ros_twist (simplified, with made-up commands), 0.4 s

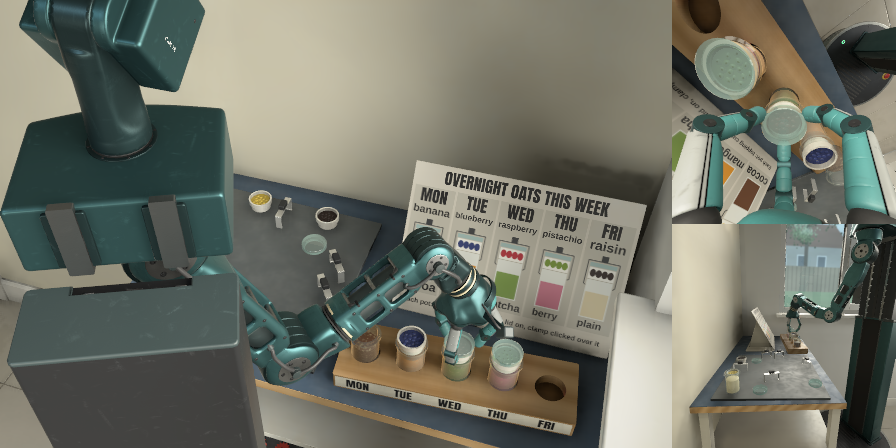R 215 -431 916, -1 0 -100, 0 100 0, 49, tips 0 -32 152, 29 17 152, -28 16 152. Base. Camera -588 -162 2012, 71 -5 -70, -9 -100 -2

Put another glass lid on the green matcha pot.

twist: {linear: {x: 0.000, y: 0.000, z: 0.000}, angular: {x: 0.00, y: 0.00, z: 0.00}}
gripper: {position: 0.048}
thumb: {thumb_x: 0.000, thumb_y: -0.018, thumb_z: 0.005}
index: {index_x: 0.027, index_y: 0.013, index_z: 0.008}
middle: {middle_x: -0.025, middle_y: 0.014, middle_z: 0.008}
cmd_vel: {linear: {x: 0.000, y: 0.000}, angular: {z: 0.000}}
